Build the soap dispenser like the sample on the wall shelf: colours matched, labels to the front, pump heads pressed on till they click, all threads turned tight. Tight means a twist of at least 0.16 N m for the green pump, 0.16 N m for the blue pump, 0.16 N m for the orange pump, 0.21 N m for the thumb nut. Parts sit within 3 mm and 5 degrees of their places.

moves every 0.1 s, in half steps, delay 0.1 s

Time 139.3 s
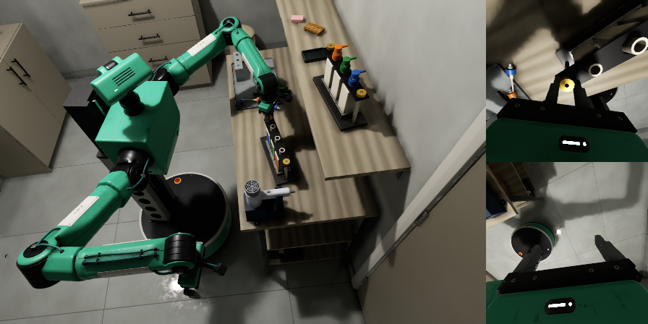C556 R447733307500600500489500401110e354689306 L506774494501600501442501418027e467712577

hold
hold
hold
L497500500500500500512
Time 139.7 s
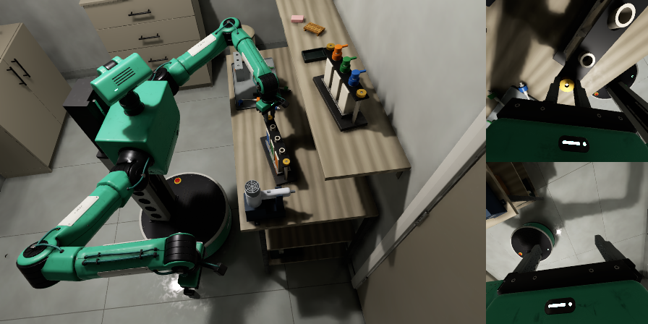C556 R447733307500600500489500401110e354688306 L506774494501600500422501438027e467712577

hold
hold
L497498502
L497498502498476501500
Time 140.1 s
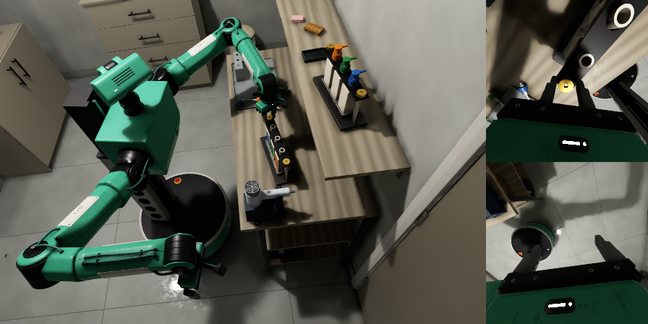C556 R447733307500600500489500401110e354688306 L506774493501600501422501438039e467712577

L498498501500434500500
L500500503500406500500e499490498
L500498503500398500500
L497498502500398500500
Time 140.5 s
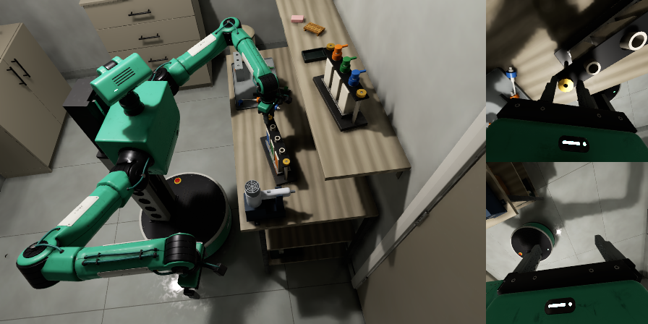C556 R447733307500600500489500401110e354688306 L506775493500600500454500411039e467711577

L497500502500396500500e499490498
L498498501499398498500
L498496501499398498500
L500500503500396500500e499488496
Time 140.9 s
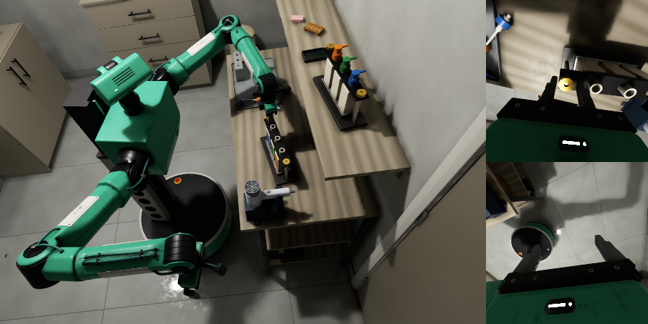C556 R447733307500600500489500401110e354688306 L506774493500600500521500402039e466709577

L500500503500396500500
L498498501500398500500
L497498502500398500500e499488496
L498498501500398500500
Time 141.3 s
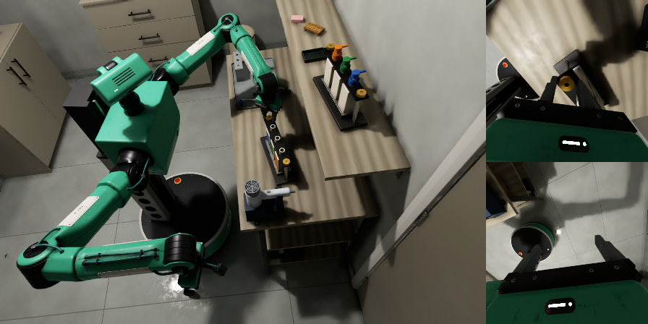C556 R447733307500600500489500401110e354689306 L506774493501600500589500454039e466707576

L498498501500398500500
L498500501500396500500e499486496
L500498503500396500500
L498498504500398500500
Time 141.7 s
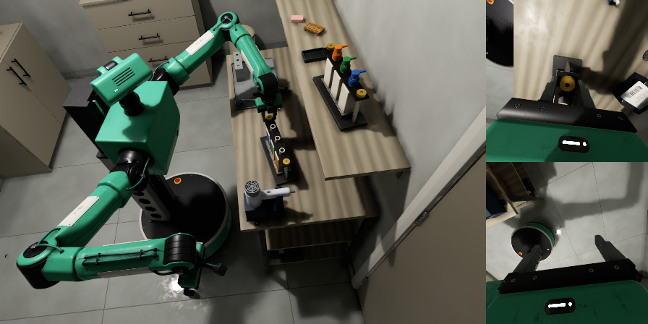C556 R447733307500600500489500401110e354688306 L506774493500600500598500521039e465703575

L497498502500398500500e498486494
L498498501502396499500
L500498503502396499500
L498500504500396500500e498484494
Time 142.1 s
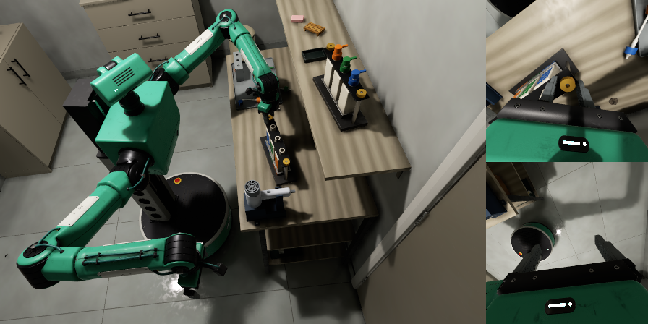C556 R447733307500600500489500401110e354689306 L506774493500600500554500584039e465700574

L497500502499396498500
L498498501499398498500
L498498501500398500500
L500498503500396500500e499482488
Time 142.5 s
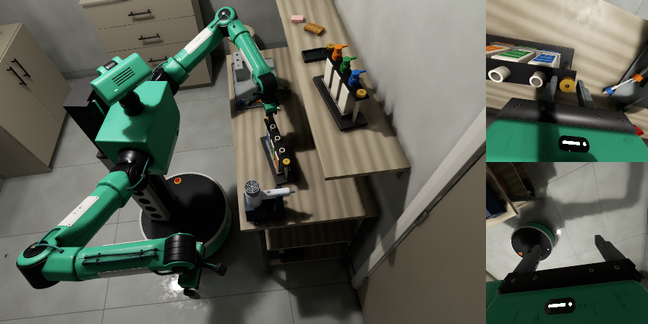C556 R447733307500600500489500401110e354688306 L506774493501600500470500595039e464697574

L500498503500398500500
L497498502500396500500
L498498501500398500500e498478487
L500498503500420500500
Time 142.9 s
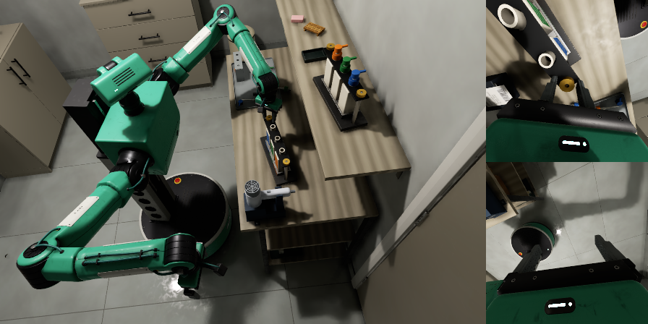C556 R447733307500600500489500401110e354689306 L506774493501600500411500546039e463693572

L498498501500462500500
hold
hold
L498498504500500500486
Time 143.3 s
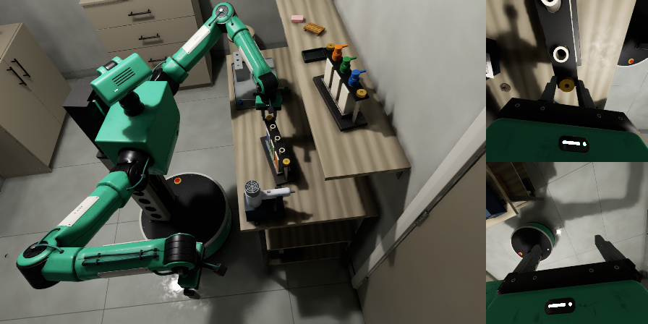C556 R447733307500600500489500401110e354688306 L506774493500600500401500511039e463690570

hold
hold
L498500501
L498500501500524500500
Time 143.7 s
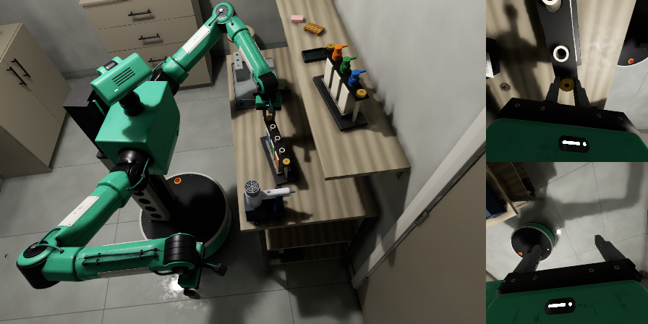C556 R447733307500600500489500401110e354688306 L506774493500600500401500511027e463690571

L498500501500566500500
L498500501500594500500e505518507
L498500501500604500500
L498500501500604500500
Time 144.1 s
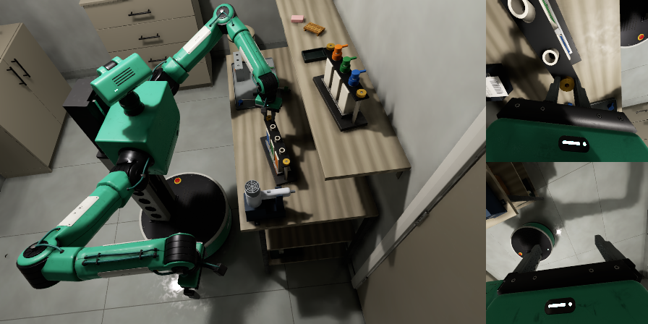C556 R447733307500600500489500401110e354689306 L506774493500600501414500550027e463693572

L498500501498604501500e505518507
L498500501498602501500
L498500501500602500497
L497500500500604500500e505518504
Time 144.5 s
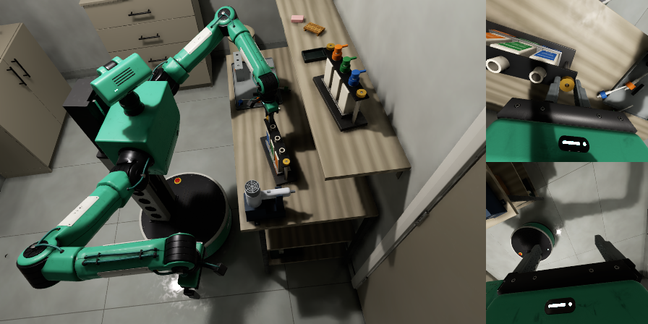C556 R447733307500600500489500401110e354689306 L506774493500600500475500597027e464697573

L497500500500604500500
L497500500500602500500
L497500500498604501500e504514502
L497500500498604501500
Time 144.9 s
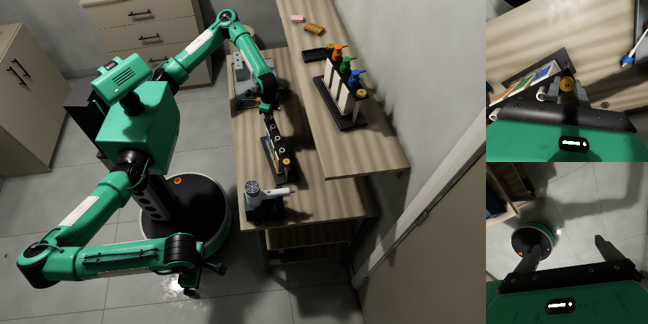C556 R447733307500600500489500401110e354689306 L506774493501600501550499587027e465701575

L497500500500604500500
L497500500498604501500e504514502
L497500500498604501500
L497500500500602500500
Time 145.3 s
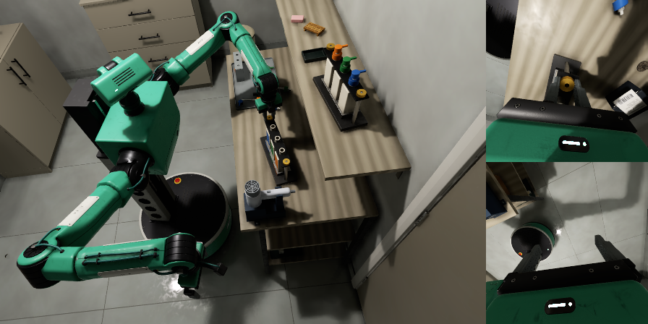C556 R447733307500600500489500401110e354689306 L506774494501600501597499525027e465704575

L497500500498604501500e504514499
L497500500498604501500
L497500500500604500500
L497500500500604500500e504512499
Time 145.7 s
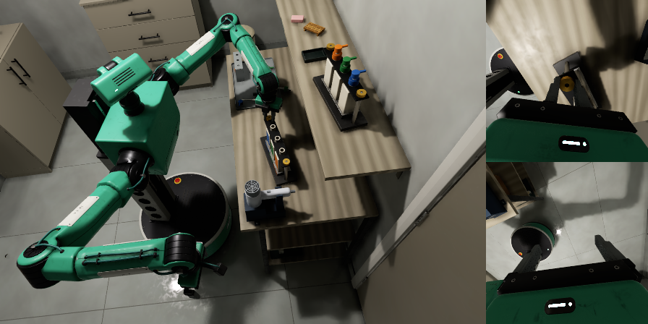C556 R447733307500600500489500401110e354689306 L506774494501600500586500450027e466707576

L497500500498604501500
L496500498498602501500e505510497
L497500500500604500500
L496500498500604500500
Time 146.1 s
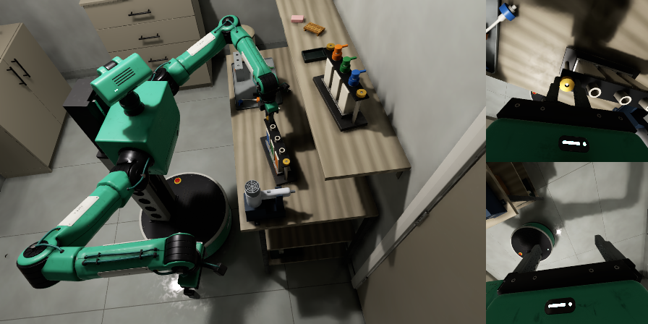C556 R447733307500600500489500401110e354689306 L506774494501600500525500403027e466709577

L496500498498602501500e503510500
L496500498498604501500
L496500498500604500500
L497500500500580500500
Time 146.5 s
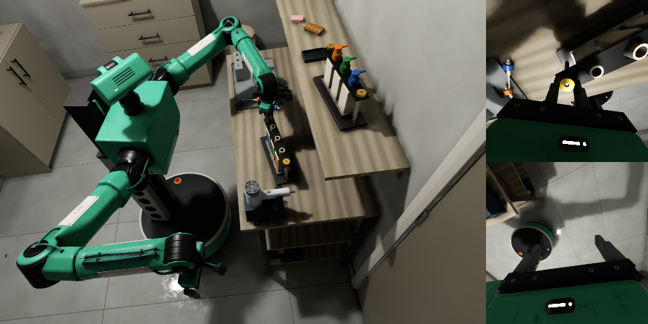C556 R447733307500600499489500401110e354688306 L506774494501600500449501414027e466711577

L496500498498538501500e502500496
hold
hold
hold
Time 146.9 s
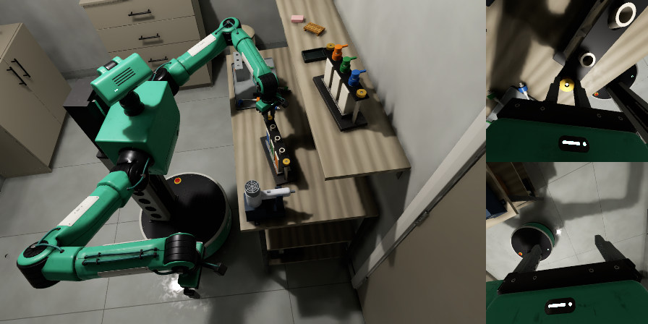C556 R447733307500600500489500401110e354689306 L506775494501600500422501438027e466712577

L496500498500500500512
hold
hold
L500498503
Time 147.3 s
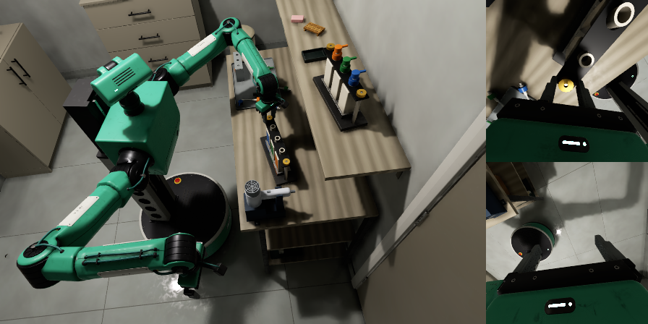C556 R447733307500600500489500401110e354689306 L506775493501600500421501438039e467712577

L500498503500476500500
L500498503500434500500
L498498501500406500500
L497498502500398500500e499490498
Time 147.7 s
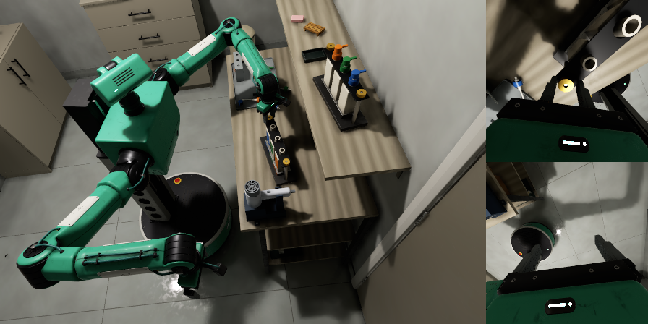C556 R447733307500600500489500401110e354689306 L506775493501600501438501422039e467712577

L498500504500398500500
L500500503500398500500
L498498501499396498500e499488498
L498498501499398498500
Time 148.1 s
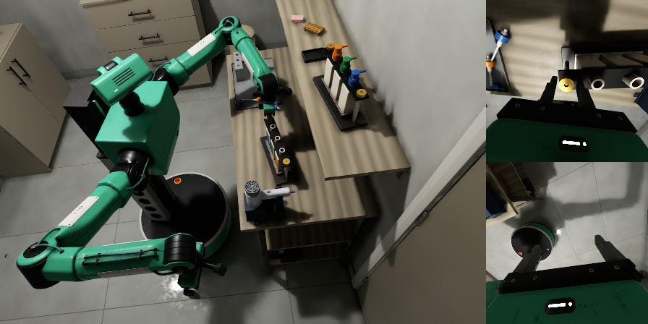C556 R447733307500600500489500401110e354689306 L506775493500600501511501401039e467710577

L497498502500396500500
L498500501500396500500e499488496
L500498503500396500500
L500498503500396500500
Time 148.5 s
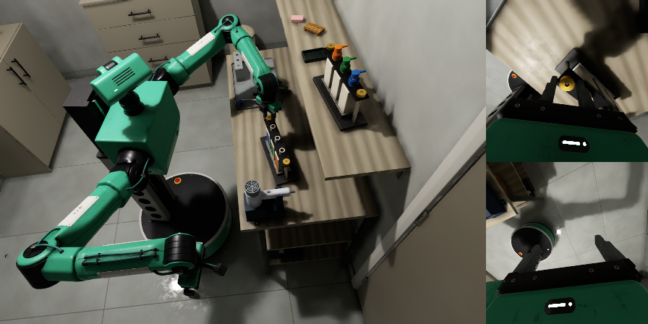C556 R447733307500600500489500401110e354689306 L506775493500600500578500437039e466707576

L498498501499398498500e499488496
L498498501499398498500
L497498502500396500500
L497500502500398500500e500484493
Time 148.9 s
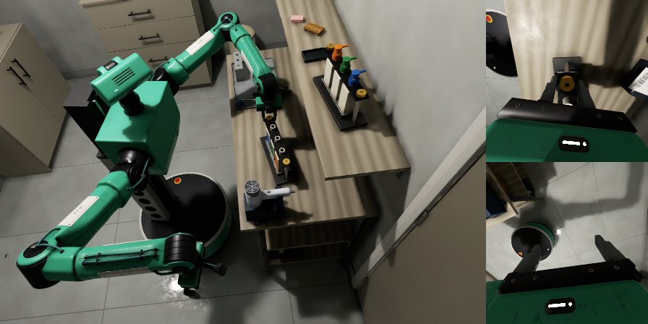C556 R447733307500600500489500401110e354688306 L506775493501600500599499511039e466705576

L498500501500396500500
L500498503500398500500
L500498503500398500500e498486494
L497498502500398500500
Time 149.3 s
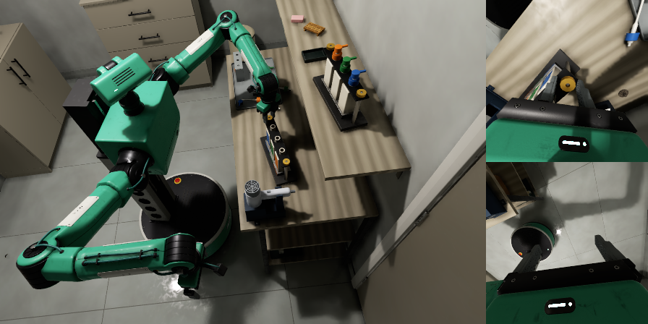C556 R447733307500600500489500401110e354688306 L506775493500600500562500579039e465702575

L497498502500396500500
L500498503500396500500e499482491
L500498503502398499500
L498498501502398499500
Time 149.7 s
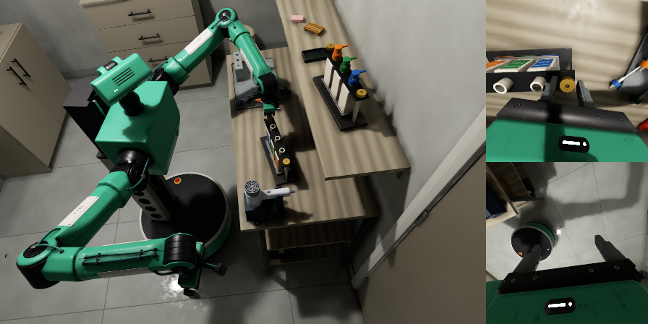C556 R447733307500600500489500401110e354689306 L506775493500600500489500599039e464698574

L498500501500398500500
L500498503499396498500e497482492
L498498504500396500500
L497498502500398500500
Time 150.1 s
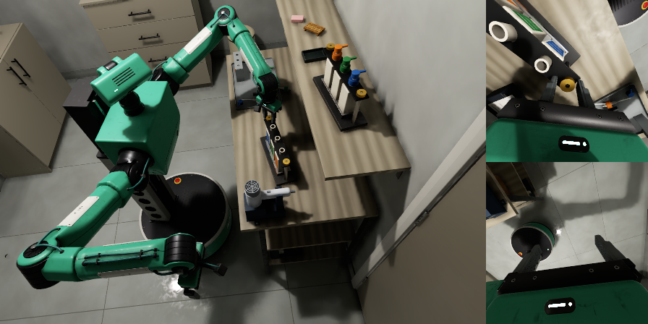C556 R447733307500600500489500401110e354688306 L506775493501600500422500562039e464694572

L498498501500420500500
L498498501500460500500
hold
hold
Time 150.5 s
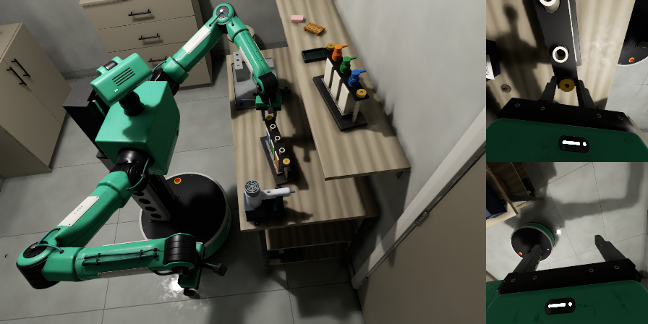C556 R447733307500600500489500401110e354688306 L506775493500600500401500511039e463691571

L498500504500502500486
hold
L498498501
L498498501
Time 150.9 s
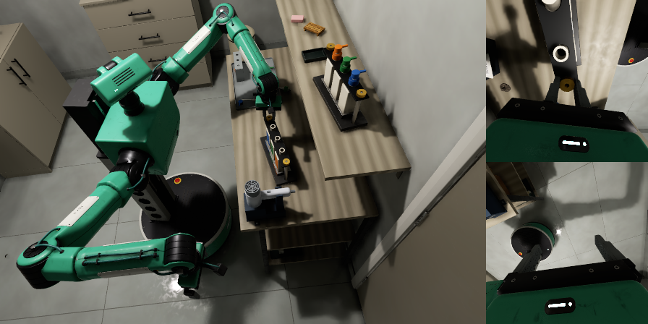C556 R447733307500600500489500401110e354688306 L506775493500600501401500511027e463692571

L498498501500524500500e502500499
L498498501500564500500
L498498501500592500500
L498498501500604500500e505520507
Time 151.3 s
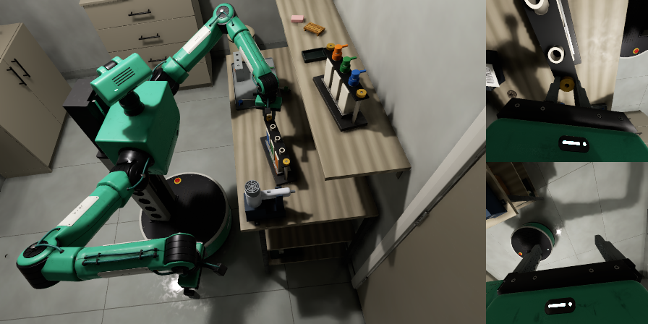C556 R447733307500600500489500401110e354688306 L506775493500600501406500533027e463692571

L497498500498604501500
L497498500498604501500
L497498500500604500497e505516504
L497498500499604498500
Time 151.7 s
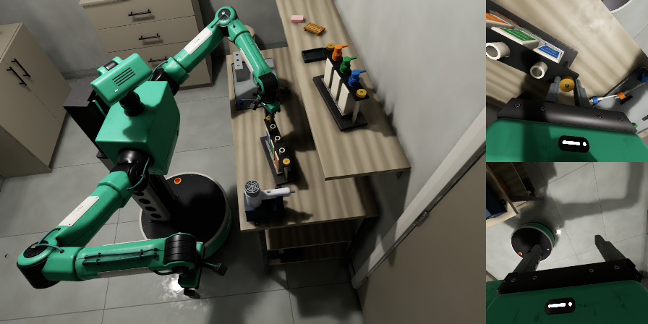C556 R447733307500600500489500401110e354689306 L506775493500600501448500585027e464697573

L497498500498604501500
L497498500498604501500e504514502
L497498500500602500500
L497498500500602500500
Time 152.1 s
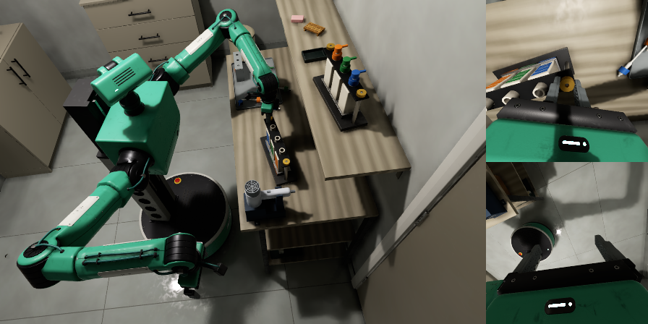C556 R447733307500600500489500401110e354689306 L506775493500600500533499594027e465700574

L497498500498602501500e503516505
L497498500497604500500
L497498500498602501500
L497498500498602501500e502512503
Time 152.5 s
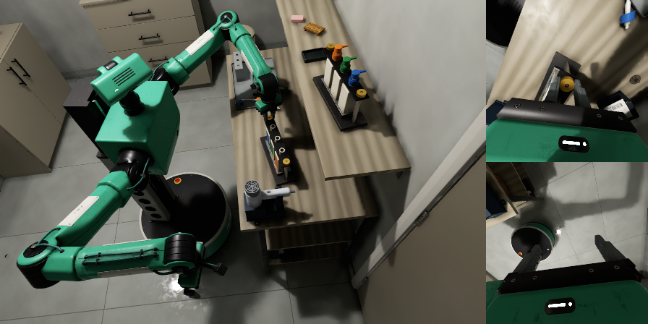C556 R447733307500600500489500401110e354689306 L506775493501600501590499543027e465703575

L497498500498602501500
L497498500500604500500
L497500500500602500500e504512499
L497500500498604501500
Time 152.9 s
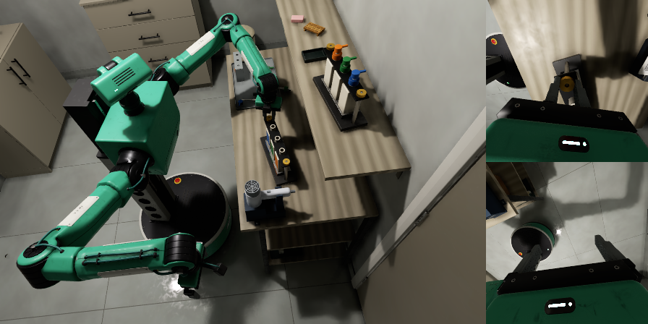C556 R447733307500600500489500401110e354689306 L506775494501600501595499468027e466706576

L497500500498604501500
L497500500498604501500e503508498
L497500500500604500500
L497500500500602500500
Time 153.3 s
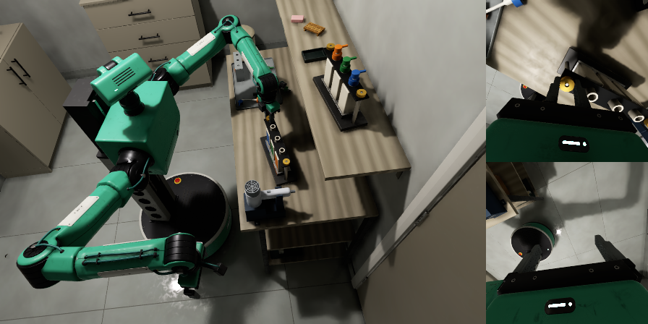C556 R447733307500600500489500401110e354689306 L506775494501600500543500410027e466709577

L497500500498604501500
L497500500498604501500e505512497
L497500500500604500500
L496500498500604500500e505510497
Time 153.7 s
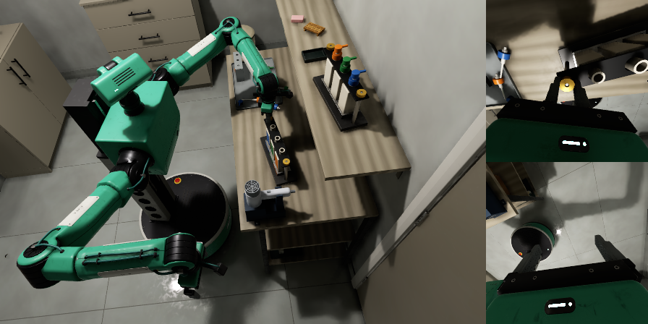C556 R447733307500600500489500401110e354689306 L506775494501600500467500405027e466711577

L496500498500580500500
L496498498498538501500
L496498498498510501500
hold
